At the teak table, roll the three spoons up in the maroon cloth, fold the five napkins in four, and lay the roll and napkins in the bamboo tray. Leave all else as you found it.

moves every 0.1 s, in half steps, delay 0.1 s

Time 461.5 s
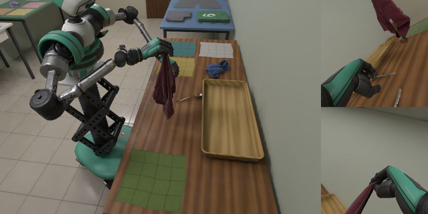C542 R505615472577557529554418521000t515555618i524553625m504555625r488549622l473551609e388632407 L511696544527591467443542570027t515474625i521432625m504432625r488432622l472430609e444629643

L501498493i500498500m500498500r500498500
Li500499500
hold
hold
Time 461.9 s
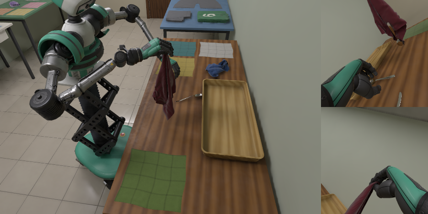C542 R505615472577557529554418521000t515555618i524553625m504555625r488549622l473551609e388632407 L512695542525591466447542573030t515476625i521431625m504431625r488430622l472428609e446626641

L497496495500502500500
L497494490499504498500
L495488482496508497500
L495484478496512497500
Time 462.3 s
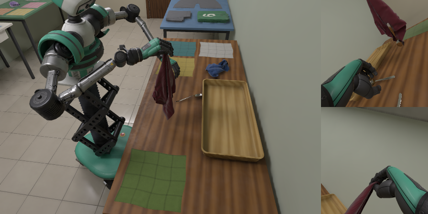C542 R505615472577557529554418521000t515555618i524553625m504555625r488549622l473551609e388632407 L511694541525590465448543574030t515476625i521431625m504431625r488430622l472428609e447626641

L493476470495516496500
L491472462495518496500
L488468455495522494500
L490464451494524492500
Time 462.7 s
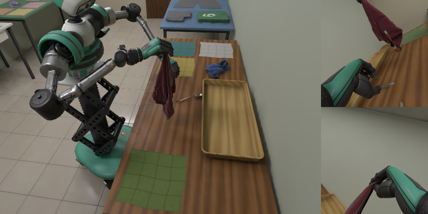C542 R505615472577557529554418521000t515555618i524553625m504555625r488549622l473551609e388632407 L510690535523589460457546577030t515476625i521431625m504431625r488430622l472428609e449624638

L488462447494526492500
L488458443492526493500
L487456441492528493500
L486456439492530493500
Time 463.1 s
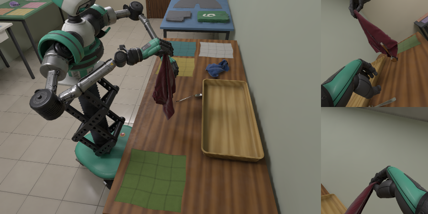C542 R505615472577557529554418521000t515555618i524553625m504555625r488549622l473551609e388632407 L508683524520586453473551581030t515476625i521431625m504431625r488430622l472428609e454619633

L486456439492530493500
L486458439492530493500t500499500i500501500m500501500l500501500
L489458440491528491500
L487458441491528491500
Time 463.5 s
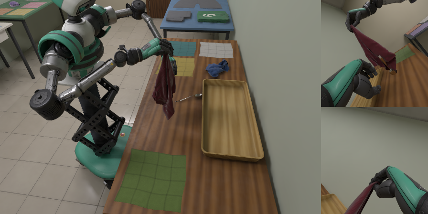C542 R505615472577557529554418521000t515555618i524553625m504555625r488549622l473551609e388632407 L505674512514582444493557582030t515476625i521431625m504431625r488430622l472428609e460615625

L488460443492526493500
L488462447494526492500
L489466454495522494500
L491470457495520494500r500501500
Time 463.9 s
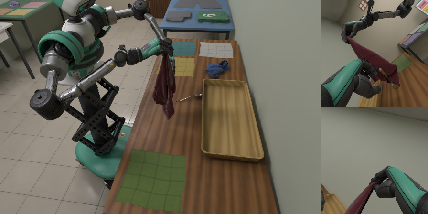C542 R505615472577557529554418521000t515555618i524553625m504555625r488549622l473551609e388632407 L502666500507578438512561579028t515475625i521432625m504432625r488430622l472429609e465613615

L492474463494516497500
L493478470495514496500
L496484479496510497500
L498490488
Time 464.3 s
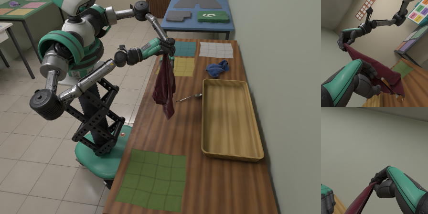C542 R505615472577557529554418520000t515555618i524553625m504555625r488549622l473551609e388632407 L501661492502576435523563574028t515475625i521432625m504432625r488431622l472429609e467612608

L500496496500502500500
hold
hold
hold
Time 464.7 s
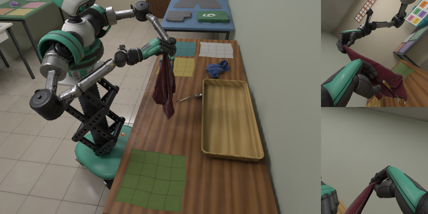C542 R505615472577557529554418521000t515555618i524553625m504555625r488549622l473551609e388632407 L501659491501576435525563573028t515475625i521432625m504432625r488431622l472429609e468612606

L496502497i500501500l500501500
L495504496t500498500r500501500
L494508489t500499500m500501500
L494510488m501500500r500501500l500501500
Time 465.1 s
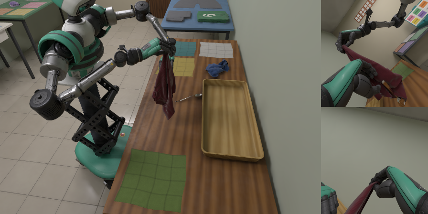C542 R505615472577557529554418521000t515555618i524553625m504555625r488549622l473551609e388632407 L500660490501576435525563573027t515474625i521432625m504432625r488432622l472430609e468612606

L492514484i500501500m500501500
L493514483t500499500r500501500l500501500
L493516483m500502500
L494516485m500501500
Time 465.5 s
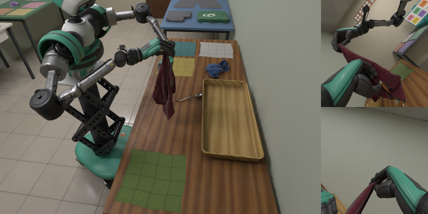C542 R505615472577557529554418521000t515555618i524553625m504555625r488549622l473551609e388632407 L499663487501576435525563573026t515473625i521433625m504433625r488433622l472430609e468614604

L498516488
L501518488
L502520490
L502520490
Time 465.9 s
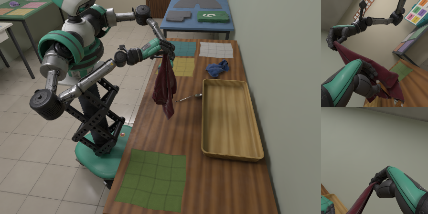C542 R505615472577557529554418521000t515555618i524553625m504555625r488549622l473551609e388632407 L498667484501576435525563573025t515473625i521433625m504434625r488433622l472431609e469617601

L503514492
L502510495
L502504499
L500502500
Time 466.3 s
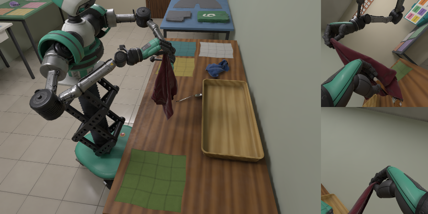C542 R505615472577557529554418521000t515555618i524553625m504555625r488549622l473551609e388632407 L499669483501576435525563573025t515473625i521433625m504434625r488433622l472431609e469619599

hold
hold
hold
hold
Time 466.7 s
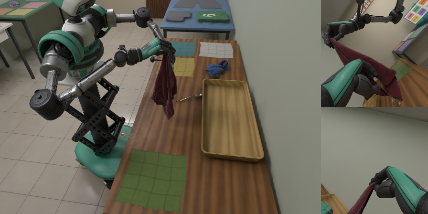C542 R505615472577557529554418521000t515555618i524553625m504555625r488549622l473551609e388632407 L499670483501576435525563573025t515473625i521433625m504434625r488433622l472431609e469619599

hold
hold
hold
hold
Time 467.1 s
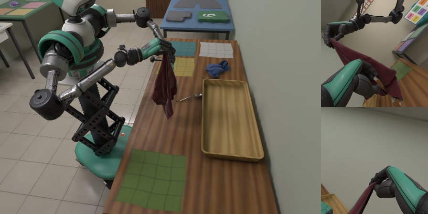C542 R505615472577557529554418521000t515555618i524553625m504555625r488549622l473551609e388632407 L499670483501576435525563573025t515473625i521433625m504434625r488433622l472431609e469619599

hold
hold
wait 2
L499502498t500498500i500501500r500502500l500503500
L498504496t500499500i500501500
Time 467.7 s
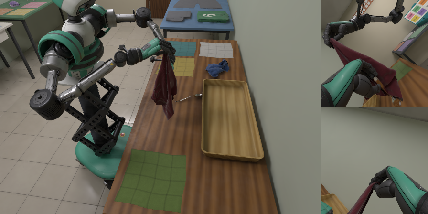C542 R505615472577557529554418521000t515555618i524553625m504555625r488549622l473551609e388632407 L499670483501576435525563573025t515473625i521433625m504434625r488433622l472431609e469619599

L500506496t500495499i500502500m500501500r500506500l500506500
L501508493t500499500m500502500r500501500l500501500
L501508493t500496499i500502500m500501500r500504500l500503500
L500506496t500501500i500501500m500501500r500498500l500498500
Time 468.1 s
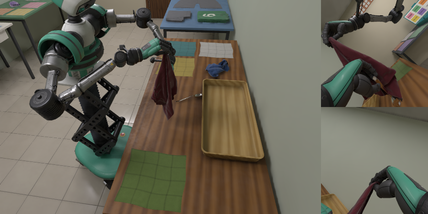C542 R505615472577557529554418521000t515555618i524553625m504555625r488549622l473551609e388632407 L499671482501576435526563573020t515470624i521435625m504434625r488437622l472435609e470620598

hold
hold
Lt500498500i500503500m500503500r500503500l501504500
Lt500496500i500505500m500505500r500504500
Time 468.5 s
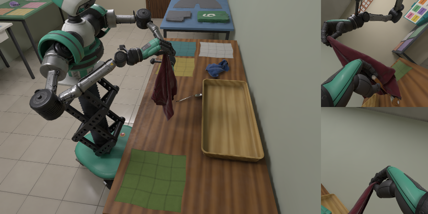C542 R505615472577557529554418521000t515555618i524553625m504555625r488549622l473551609e388632407 L499672481501576435525563573020t515470624i521436625m504435625r488436622l472434609e470621597

Lr500504500
Lt500494499i500504499m500501500r500505500l500504500
Lt500499500i500501500m500501500r500501500l499500500
Lt500496499i500503499m500502499r500504500l500503500
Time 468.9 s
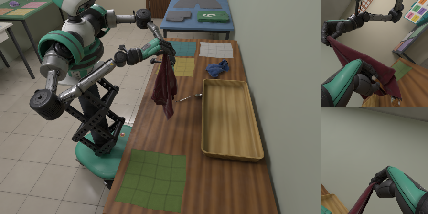C542 R505615472577557529554418521000t515555618i524553625m504555625r488549622l473551609e388632407 L499672481501576435525563573011t515466624i521441625m504440625r488440622l473439610e470621597

Lt501491497i500505498m500504499r500504500l500504500
Lt501489497i500507498m500504499l500505500
Lt499502501i500500501m500501501
Lt499504503i500500502m500503501r500505500l500506500
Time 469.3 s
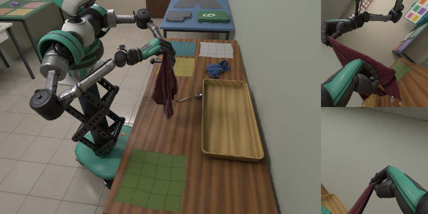C542 R505615472577557529554418521000t515555618i524553625m504555625r488549622l473551609e388632407 L499672481501576435525563573000t516458622i521446624m504443624r488445622l472443610e470621597

Lt499502502i500501501m500503501r500505500l500506500
Lt500498501i500504500m500505500r500505500l501506500
Lt500495500i500505500m500505500r500504500
Lt500495500i500505500m500505500r500503500
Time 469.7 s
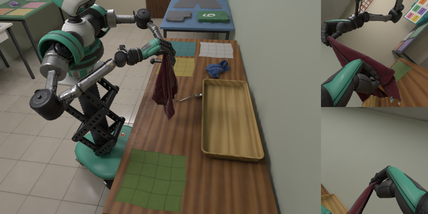C542 R505615472577557529554418521000t515555618i524553625m504555625r488549622l473551609e388632407 L499672481501576435525563573000t515461624i521446625m504446626r488450622l472449610e470621597

Lt500497500i500505499m500501500
Lt501492497i499505498m500503498
Lt502479492i499511496m500506497
Lt504469485i498515493m501509495
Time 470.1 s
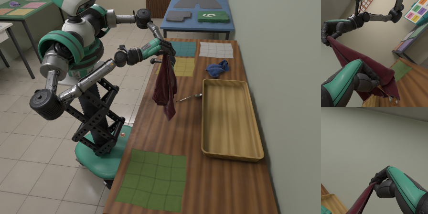C542 R505615472577557529554418521000t515555618i524553625m504555625r488549622l473551609e388632407 L499672481501576435525563573000t515460625i521451625m504448626r488453622l473451610e470621597

Lt504467483i498516492m501510495
Lt504468484
Lt504470485
Lt504471485
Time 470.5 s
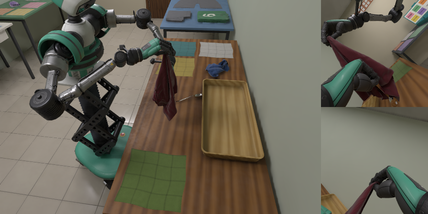C542 R505615472577557529554418521000t515555618i524553625m504555625r488549622l473551609e388632407 L499672481501576435525563573000t515455624i522450626m504449626r488453622l473451610e470621597

hold
hold
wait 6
L500500500t505467481i497522490m501512494
R498496501 Lt505466480i496523489
